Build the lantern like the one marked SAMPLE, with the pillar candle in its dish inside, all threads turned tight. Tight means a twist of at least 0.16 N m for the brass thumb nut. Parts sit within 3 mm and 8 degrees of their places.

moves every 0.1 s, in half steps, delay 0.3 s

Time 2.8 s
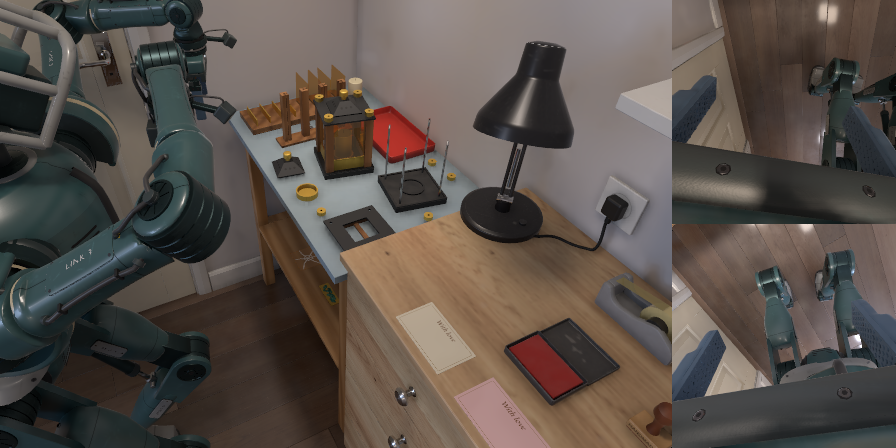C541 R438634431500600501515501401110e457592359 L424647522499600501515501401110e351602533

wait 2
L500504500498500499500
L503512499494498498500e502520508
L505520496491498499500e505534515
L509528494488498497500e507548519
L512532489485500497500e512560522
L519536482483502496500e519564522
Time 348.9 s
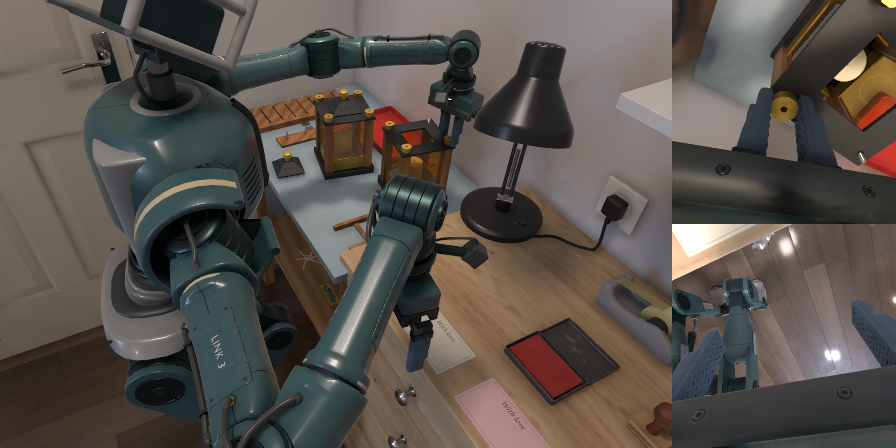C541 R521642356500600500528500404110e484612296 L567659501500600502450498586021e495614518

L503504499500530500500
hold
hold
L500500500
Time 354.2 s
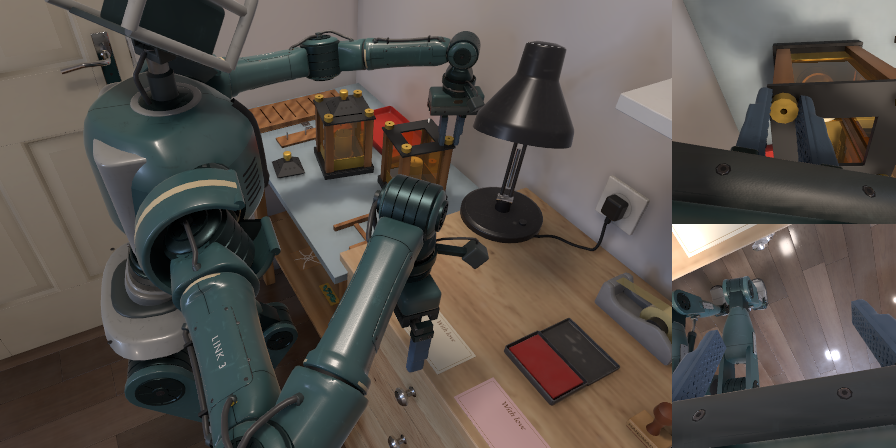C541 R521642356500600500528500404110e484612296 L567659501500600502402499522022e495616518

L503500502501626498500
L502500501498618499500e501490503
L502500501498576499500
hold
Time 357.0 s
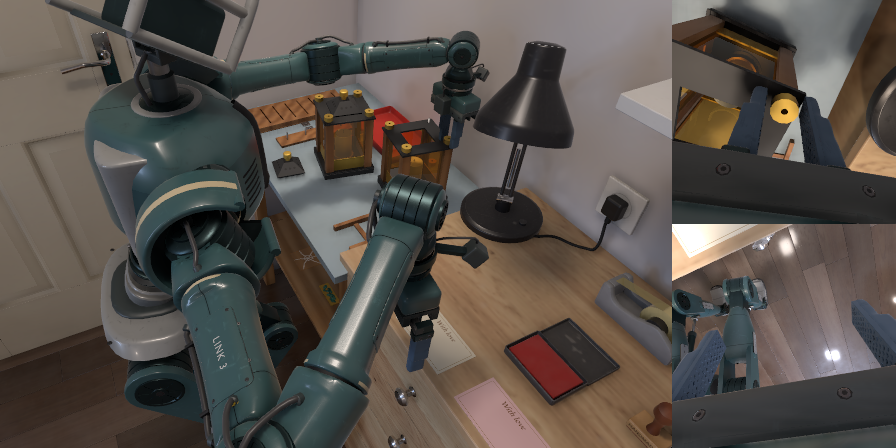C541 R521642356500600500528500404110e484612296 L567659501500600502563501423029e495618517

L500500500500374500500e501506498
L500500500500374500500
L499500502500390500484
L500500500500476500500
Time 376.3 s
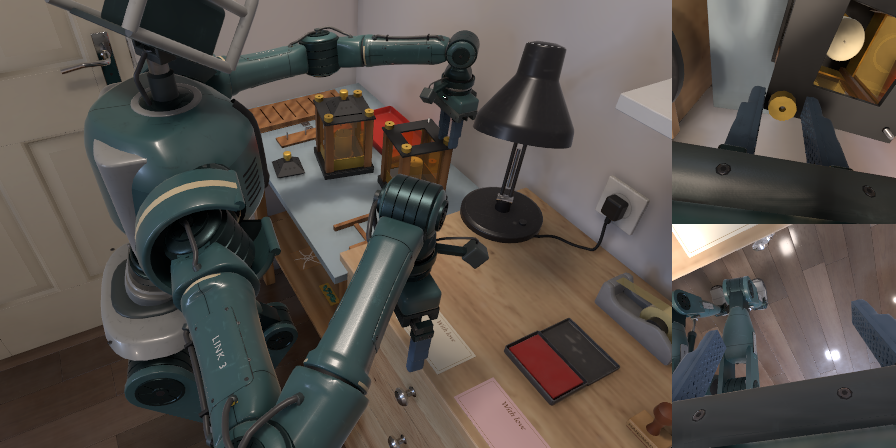C541 R521642356500600500528500404110e484612296 L567659502500600502464498593032e494614519

L493480522502452497540
L488492530503432495533
L485498538505418496500
L483498541505412496500
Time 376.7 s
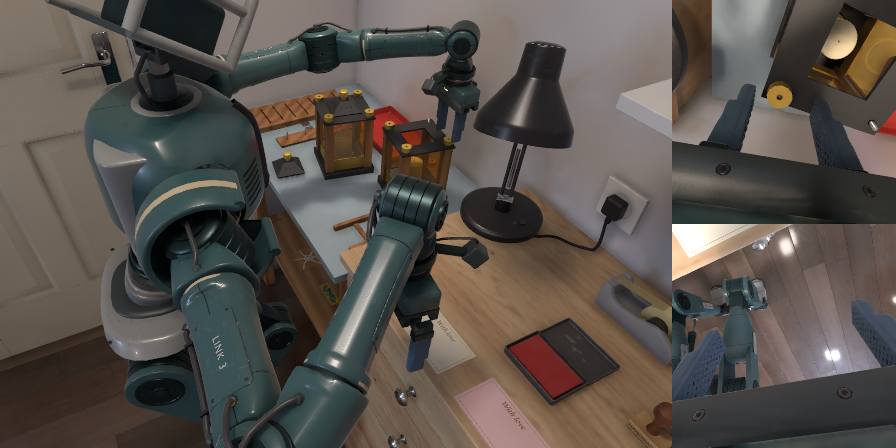C541 R521642356500600500528500404110e484612296 L566653503501600503452498588057e493611520

L483498541505408496500e485496523
L480498542507408497500
L480498542507408500500
L481500540507408500500
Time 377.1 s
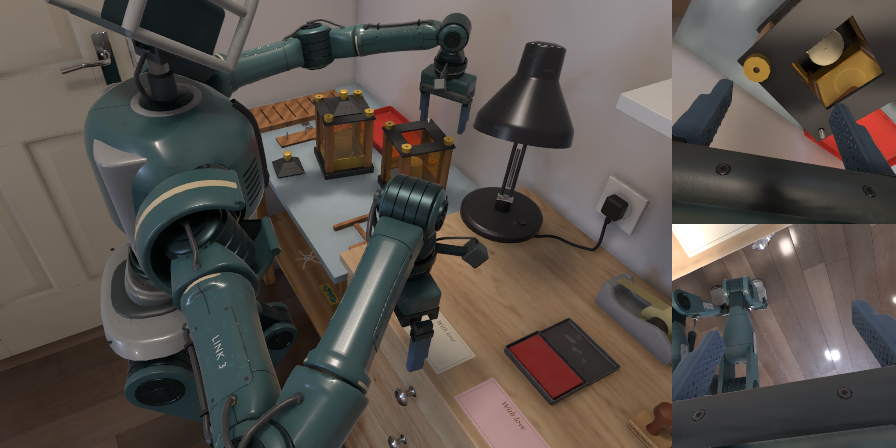C541 R521642356500600500528500404110e484612296 L563652511503600507411499547086e489612526

L481500540507408500500
L478498541506408502500
L478498538505410503500
Re500502500 L479498536505410503500e497494505
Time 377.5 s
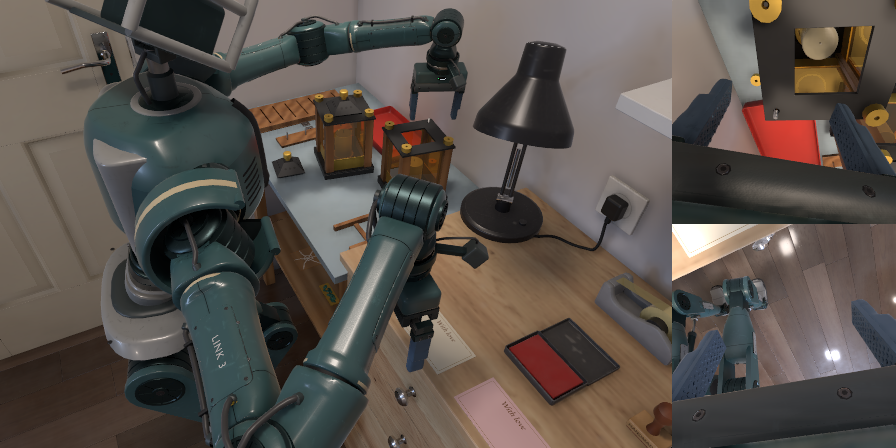C541 R521642356500600500528500404110e484612296 L559652519498599513402501482086e487612529

L480498535505414503500
L481496533503422502500
L486498525503442502500
L493500514502462501500
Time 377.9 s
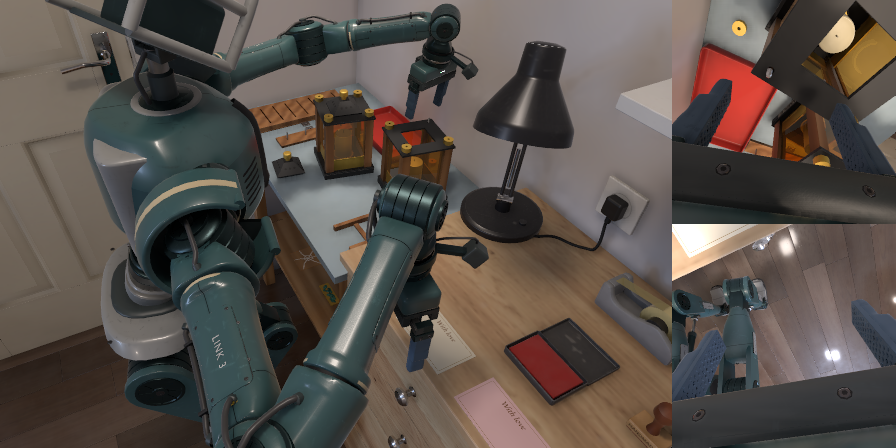C541 R521642356500600500528500404110e484612296 L554651527489599513433502426086e486611529

L497500505502482501500
hold
hold
hold
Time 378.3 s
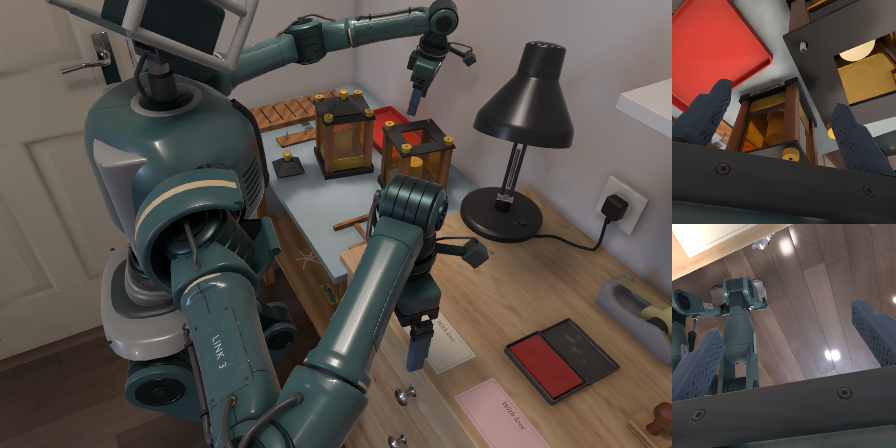C541 R521642356500600500528500404110e484612296 L551651531485598509465504406086e486612530

B500500495
B500500481
B500500463
B500500450
B500500447
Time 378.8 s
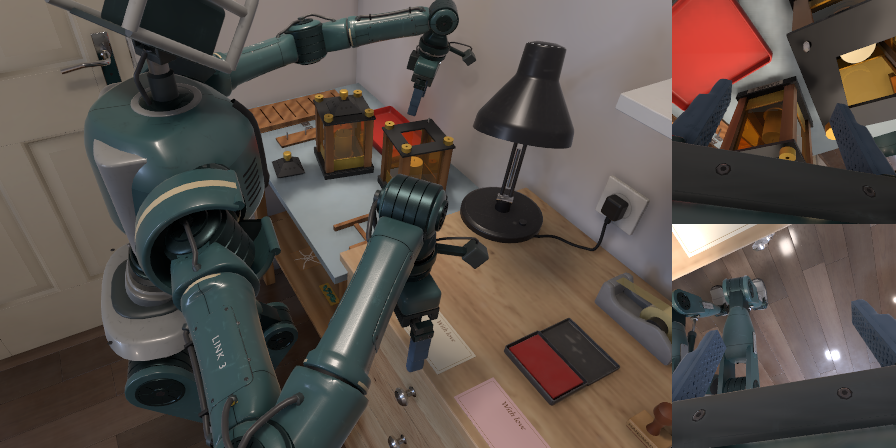C541 R520642355500600500527500404110e482612295 L552651531484598510465504406086e488612529

B500500456
B500500474
hold
hold
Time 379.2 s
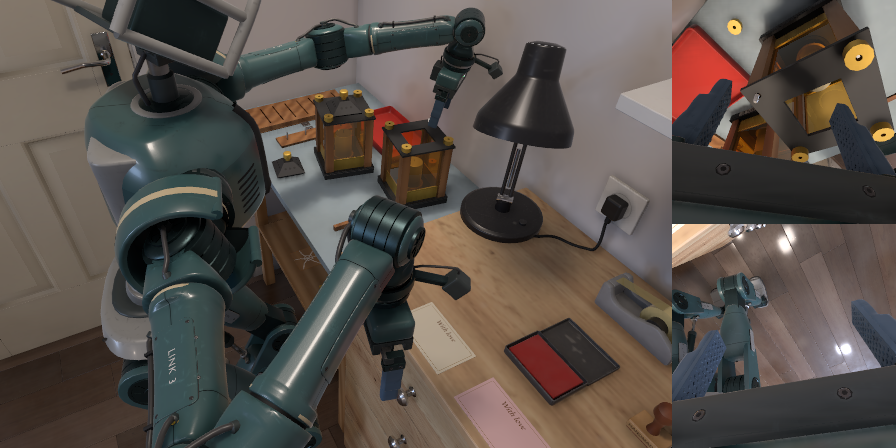C541 R510642343500600500513500401110e464612289 L566651513486598512452504412086e503612519

hold
hold
hold
hold
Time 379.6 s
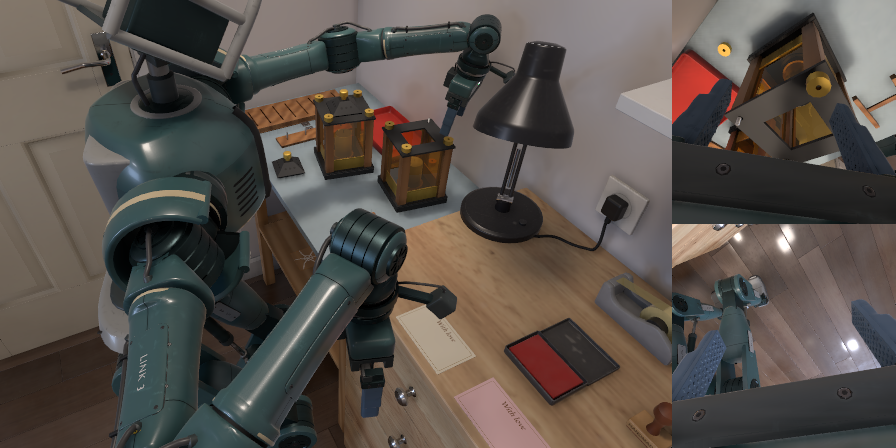C541 R508642341500600500511500401110e462612288 L569651509486598512450504414086e504612519

L500500500e495480504
Le498466503
Le496462502
L501500498e496464499
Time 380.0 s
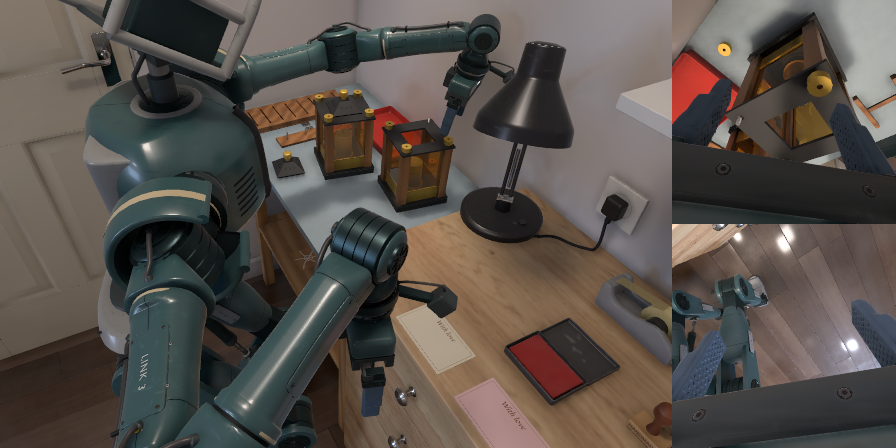C541 R508642341500600500511500401110e462612288 L569651509486598512450504414086e504610519

L501500498e497466498
Le496462495
Le497464493
Le498468492
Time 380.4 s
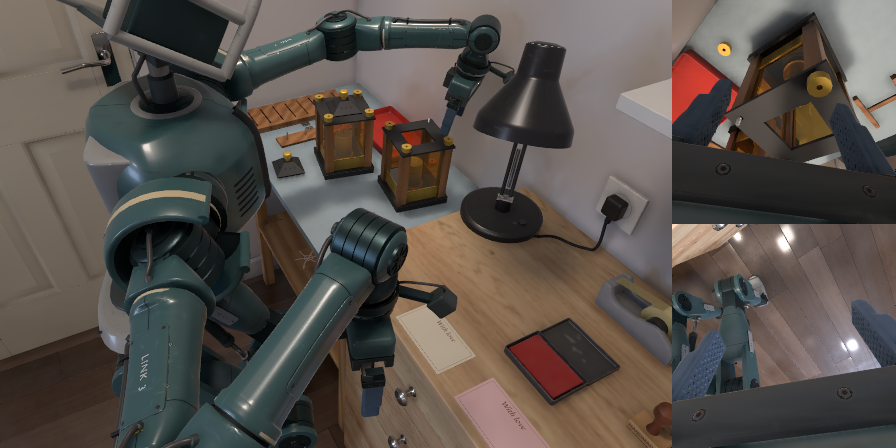C541 R508642341500600500511500401110e462612288 L569651509486598512450504414086e503603519

L501500498e498468489
Le500468486
hold
hold
